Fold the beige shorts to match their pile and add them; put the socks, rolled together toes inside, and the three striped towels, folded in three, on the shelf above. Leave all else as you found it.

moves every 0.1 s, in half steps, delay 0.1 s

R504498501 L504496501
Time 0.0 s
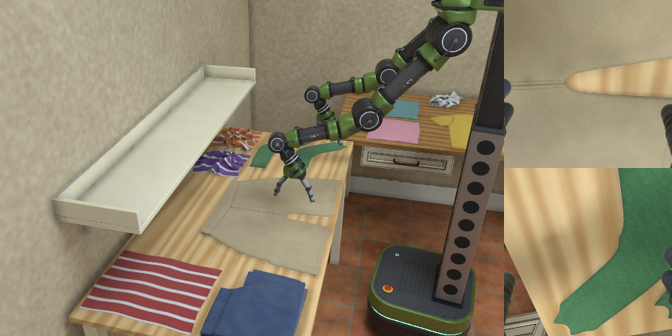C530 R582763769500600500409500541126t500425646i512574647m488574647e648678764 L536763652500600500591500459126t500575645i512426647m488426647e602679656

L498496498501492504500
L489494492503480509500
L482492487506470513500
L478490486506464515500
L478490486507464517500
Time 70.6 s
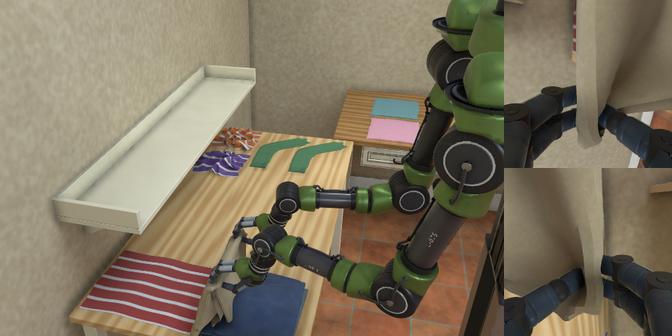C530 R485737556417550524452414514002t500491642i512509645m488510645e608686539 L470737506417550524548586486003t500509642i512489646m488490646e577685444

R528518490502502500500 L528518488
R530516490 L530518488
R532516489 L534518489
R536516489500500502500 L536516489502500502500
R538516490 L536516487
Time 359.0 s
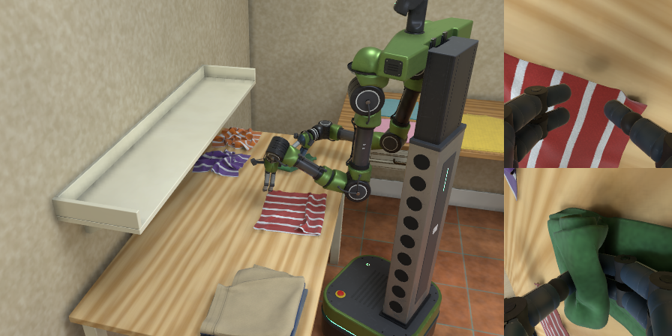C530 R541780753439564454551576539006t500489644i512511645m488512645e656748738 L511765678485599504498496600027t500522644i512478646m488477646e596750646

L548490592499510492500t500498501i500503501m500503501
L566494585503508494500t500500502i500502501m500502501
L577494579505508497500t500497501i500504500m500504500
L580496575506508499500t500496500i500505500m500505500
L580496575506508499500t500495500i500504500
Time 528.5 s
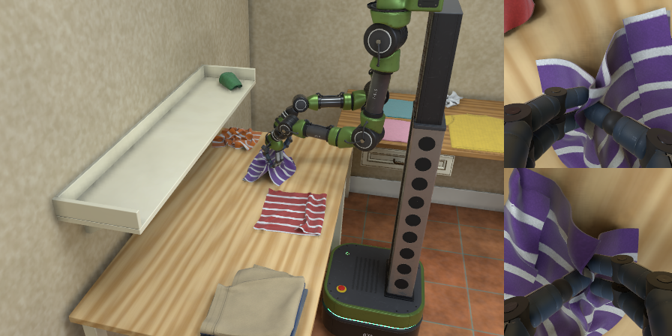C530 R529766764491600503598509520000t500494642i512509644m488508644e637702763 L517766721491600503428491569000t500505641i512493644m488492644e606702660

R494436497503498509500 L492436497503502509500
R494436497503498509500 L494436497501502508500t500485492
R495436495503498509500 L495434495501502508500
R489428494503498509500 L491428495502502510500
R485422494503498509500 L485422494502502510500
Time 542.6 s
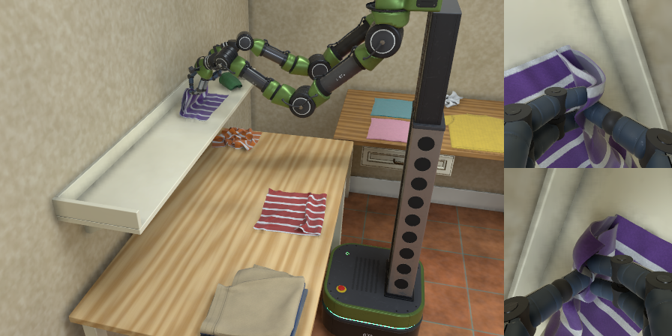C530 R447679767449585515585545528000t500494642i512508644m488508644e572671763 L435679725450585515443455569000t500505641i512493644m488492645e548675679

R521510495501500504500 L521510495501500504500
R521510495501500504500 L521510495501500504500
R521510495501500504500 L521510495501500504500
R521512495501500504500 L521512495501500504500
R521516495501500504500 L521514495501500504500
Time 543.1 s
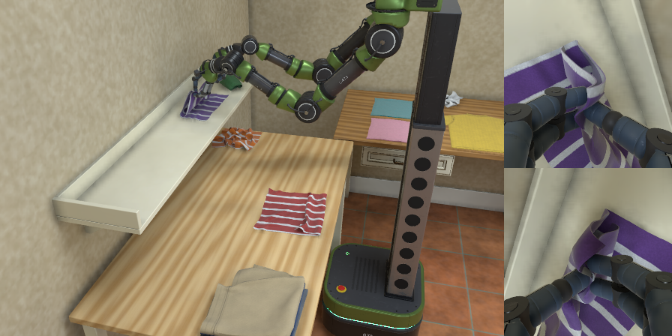C530 R451682766446583516583548528000t500494642i512508644m488508644e577677763 L439682724447583515445452568000t500505641i512493644m488492645e554681677

R521518495501500504500 L519518495501500504500
R519518497501500504500 L519518497501500504500
R519518497501500504500 L519518497501500504500
R517518497501500504500 L519518497501500504500
R519518495501500504500 L519518495501500504500
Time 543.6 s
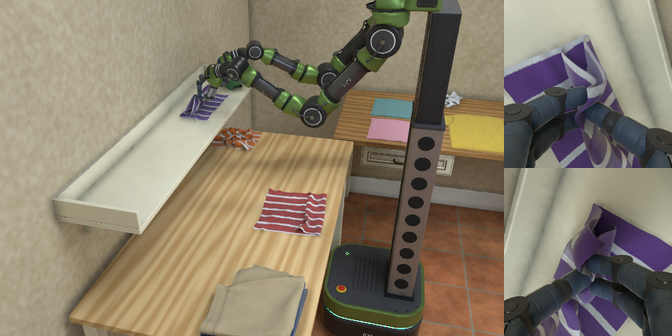C530 R455686765444581517582550529000t500494642i512508644m488508644e582681762 L443685723444581516446450568000t500505641i512493644m488492645e558684676

R519516495501500504500 L519518495501500506500
R519518495501500504500 L519518495
R519518495501500504500 L517518497499500504500
R517518497499500504500 L517516497501500504500
R515518496499500504500 L517518497
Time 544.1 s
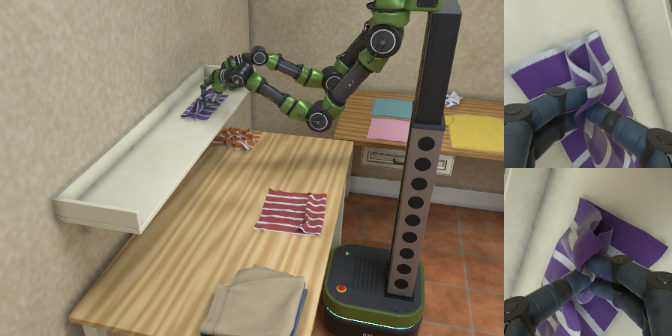C530 R458690764442579517580552529000t500494642i512508644m488508644e587685762 L446690722441579517448447568000t500505641i512493644m488492645e564688674

R515516496 L515516496
R515516496502500502500 L515516496500500502500
R515516496501500504500 L515514496499500504500
R515516496 L515516496501500504500
R516516498 L515516496
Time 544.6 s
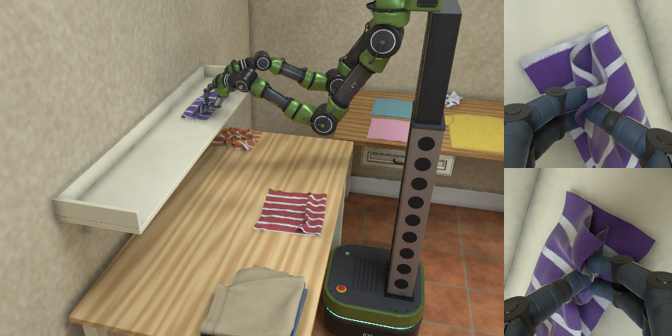C530 R461695763439578518578555530000t500494642i512508644m488508644e592688761 L449694721439578517450446567000t500505641i512493644m488492645e569691672

R514514498500500502500 L514516498502500502500
hold
R506506499
hold
hold
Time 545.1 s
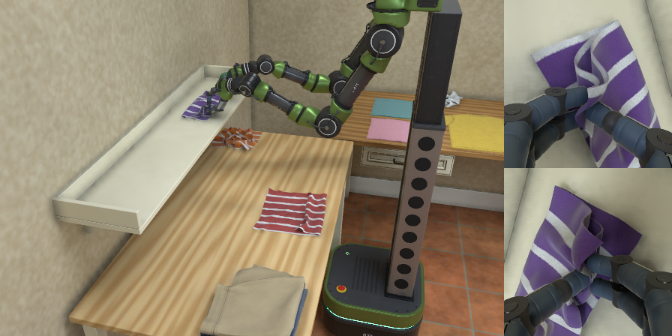C530 R463697763439577518578555530000t500494642i512508644m488508644e594690761 L451697720438577518450445567000t500505641i512493644m488492645e571692671

hold
R504498501493496505500 L503500496508502499500
R504500503485494508500 L503502496517506497500
R503500505478492509500 L503502494521508495500
R503500505478492509500 L503502496523508495500
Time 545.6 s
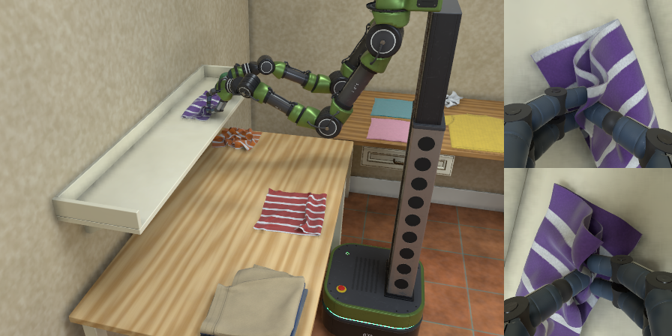C530 R463698763437576514576558529000t500494642i512508644m488508644e595690762 L451697720439576522451442565000t500505641i512493644m488492645e572693670

R505502505478492509500 L503504494523508495500
R505502505476492509500 L503504496525508496500
R503502505476490509500 L503502494525508496500
R503502505476490509500 L503502496525508496500
R504502503478492509500 L503504494523510495500
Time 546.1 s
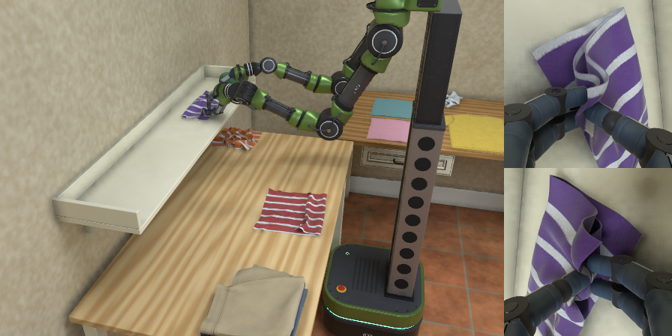C530 R463698763431572494570568522000t500494642i512508644m488508644e598692766 L451698720445572541452432556000t500505641i512493644m488492645e572693667

R504502503478492509500 L503504496523508495500
R504502503485494506500 L503502496515506496500
hold
hold
hold
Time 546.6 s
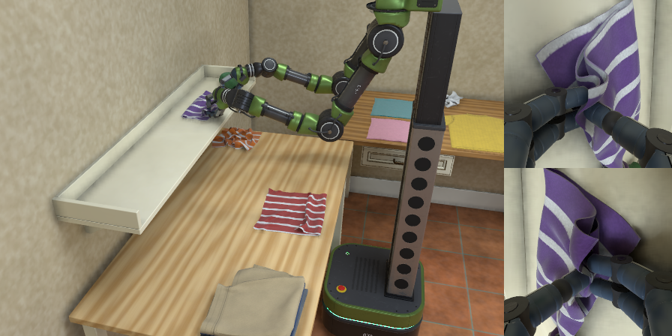C530 R464699763429568483566573516000t500494642i512508644m488508644e599692767 L451699719449568552453427549000t500505641i512493644m488492645e571693665

hold
R502496498 L502496502502500500500
R501494496t500512494i500490496m500490496 L499494504t500489495i500509496m500511495
R499492496t500501500i500499500m500499500 L499494504t500500501i500501500m500502499
R498492498t500491503i500508502m500507502 L499494504t500510504i500492502m500493501
R498494498t500485503i500512502m500513502 L499494504t500516504i500488502m500488501
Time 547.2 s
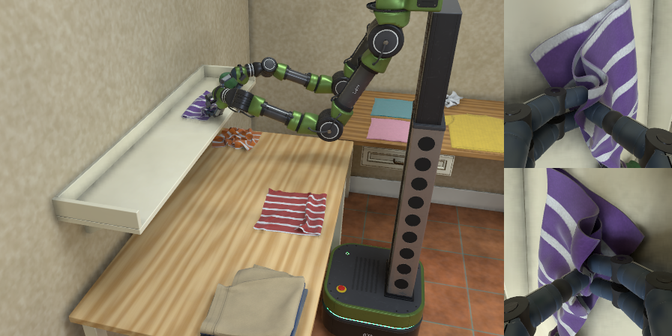C530 R463698763429568483566573517000t500493642i512509644m488508644e599692767 L451698720449568553453427549000t500506642i512492644m488491645e571693665

R500494498t500485503i500513502m500513502 L502494502t500516503i500488502m500488501
R509496497t500492501i500507501m500508501 L508494499t500509501i500493501m500493501
R517496497t500497501m500502501 L517496497t500503501
R525496494 L523496495
R528496492 L527496494t500499500
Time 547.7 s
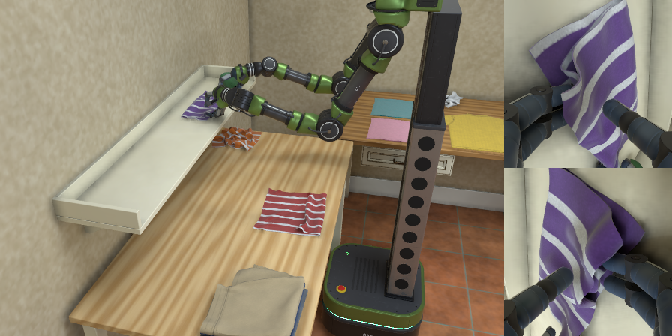C530 R464698762429568483566573516026t500478645i512521646m488521647e599692767 L452698720449568553453427549025t500522646i512480646m488480647e571693665

R529496492 L529496492
R529498492 L529496492
R529498492 L531498493
R532498491 L531496493
R531498493 L532498491
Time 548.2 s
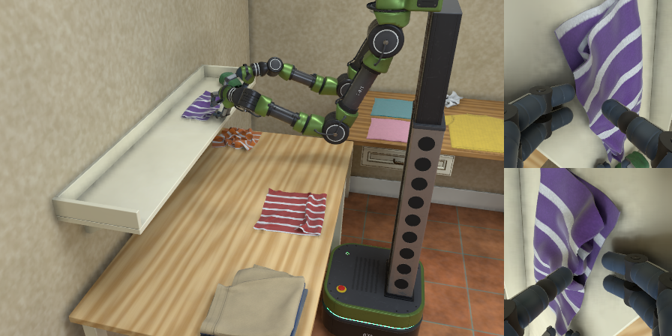C530 R470697761429568483566573516026t500478646i512521646m488520647e605695766 L458697718449568553453427549024t500521645i512480646m488480647e576695664

R532494491500500498500t500497500i500504500m500504500 L532494491498500498500t500504500i500496500m500496500
R528480490501500494500t500493500i500507500m500508500 L529480494497500495500t500508500i500492500m500492500
R524464490502500490500i500507500 L525464498493500493500
R520454491504500486500 L522454499491500491500
R520452491504500486500 L520450499489500490500
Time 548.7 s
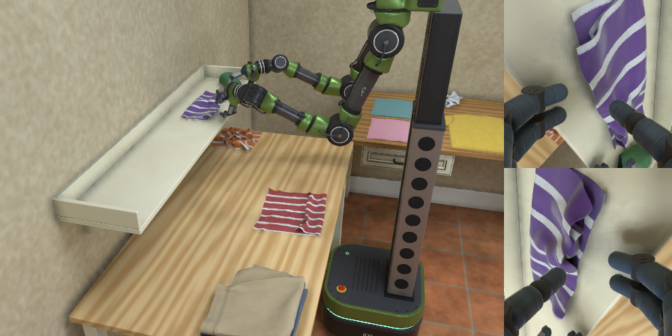C530 R477692758432572483570570517039t500471646i512527647m488528647e607696765 L465692717451572550450430551039t500528646i512473646m488473647e579697664

R520450491504500486500 L522450499489500490500
R522452491502500486500 L522452499489500490500
R515466494502500490500 L516466498493500493500
R509482497 L510482500
hold
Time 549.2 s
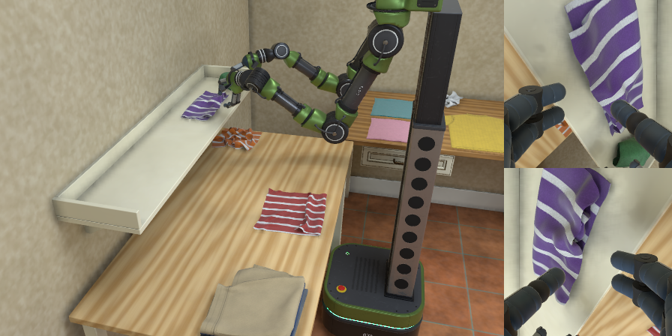C530 R480684757438577485575563519040t500471646i512528647m488528647e603694765 L468684716456577546446436555040t500529646i512472646m488472647e576695665

hold
hold
R527500508507502495500t500496500i500504500m500504500 L528498504490502500500t500504500i500496500m500496500
R554500516512502490500t500495500i500505500m500505500 L551500510482502501500t500505500i500495500m500495500
R574500521516504488500 L571500515475504502500
R577500524516504486500 L575500516473504502500
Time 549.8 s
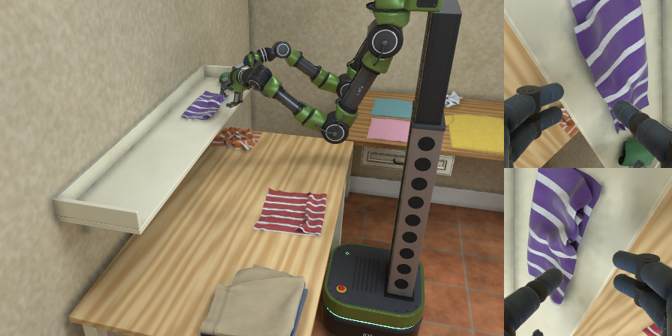C530 R483684758441580488577560520046t500468646i512531647m488531647e605695765 L472684717456580542446440559045t500532646i512470646m488469647e578696665

R576502522518504487500 L575500516473504502500
R573504525516504486500 L570504517474504500500i500499500
R569512537512504486500 L565512526480506497500
R564518554507504483500 L561518538487508492500
R563524564503504482500 L560524546494510489500
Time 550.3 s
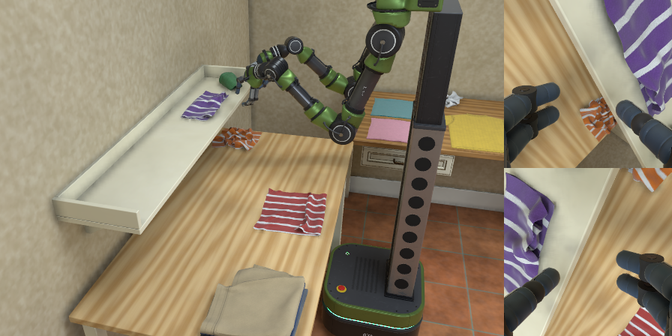C530 R500686764449586500583550524050t500466646i512533647m488533647e613698765 L487686721457586527449452571049t500534645i512467646m488467647e585698668

R564524569499504482500 L559526548496510489500
R564526569499502482500 L559526548496510489500
R564524569499502482500 L559524548496510489500
R565526567501502482500 L557524547496510487500
R559524562501504482500 L554524545496510487500
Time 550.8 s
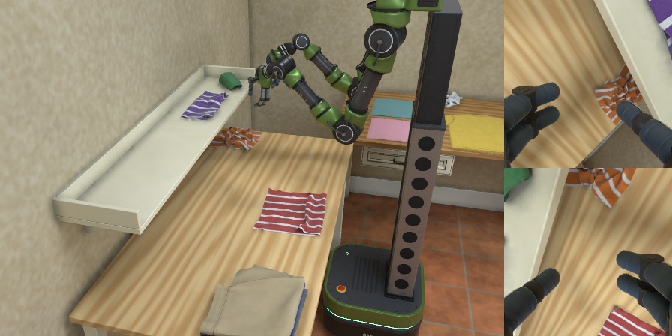C530 R516692781462592501590537522050t500466646i512533647m488533647e620700769 L502692732467591526451460577049t500534645i512467646m488467647e590699670

R542516543 L538518530497508491500
L520508515
hold
R502500498500500498500
R500498498 L500498498500500500500
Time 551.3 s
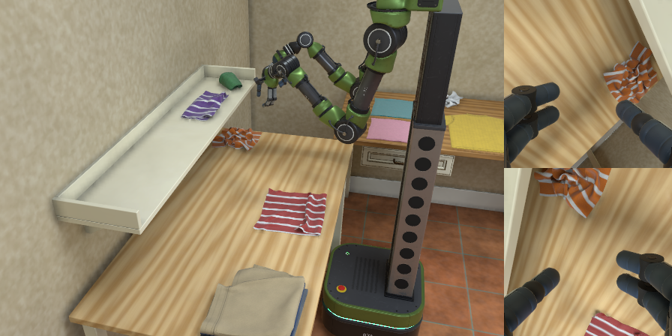C530 R522695788468595502593531521050t500466646i512533647m488533647e622700770 L508695738472593526453464580049t500534645i512467646m488467647e591699670

L502498498
L502500498
R502506498 L502504498
R502516498e500516500 L502514498e498516500
R502528498e500530500 L502528498e498530502
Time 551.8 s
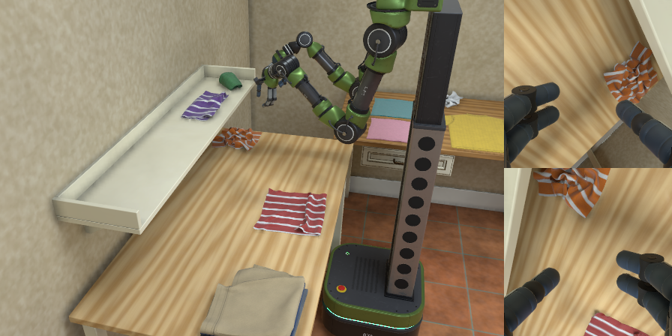C530 R522695788469595502593530521050t500466646i512533647m488533647e621700770 L508695738472593525453464580049t500534645i512467646m488467647e591699670

R502540498e498544502 L502542498e498544502
R502550500e502548500 L500552500e500548500
R502560500e506552499 L502560500e504550499
R502556498e504550499 L502556498e502550498
R502550498e502550500 L504550499e500550500
